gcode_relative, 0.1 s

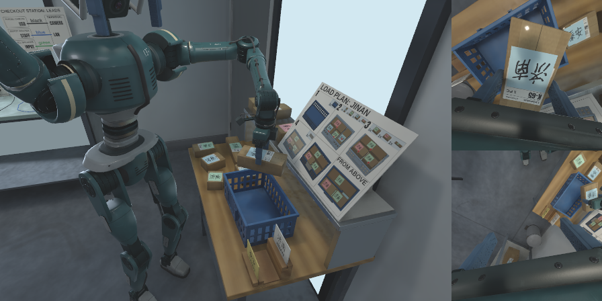R 371 -190 722, 0 0 -100, 0 100 0, 110. L 483 199 263, 0 2 -100, -12 99 2, 76. Base. Camera 764 -528 775, -43 72 -54, 86 51 0

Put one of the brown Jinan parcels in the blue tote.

T2 G91 G1 X12.7 Y-17.5 Z-12.3 A0.0 B-0.1 C8.0 S61.6
